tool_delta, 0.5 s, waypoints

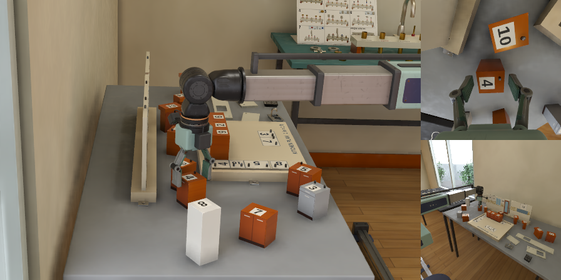R -9 677 1462, 0 100 0, 82 0 57, 70. Camera 717, 2 37 93, 100 -5 0

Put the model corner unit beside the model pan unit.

R500500511500500500460
